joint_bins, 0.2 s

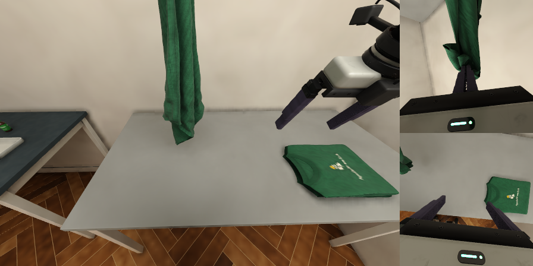R joints -8 135 27 119 122 -65 43, 428 -279 1159, 34 0 -94, 0 -100 0, 128. L joints 142 27 -85 65 -78 60 -160, 572 62 1592, 82 -51 -25, 53 85 -1, 3. Torso joints 395. Base. Head 0 42. Camera 154 0 1371, 74 0 -67, 0 -100 0

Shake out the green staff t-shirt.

128 128 128 128 128 128 128 255 128 119 135 108 130 125 114 0 128 128 128 128 128 128
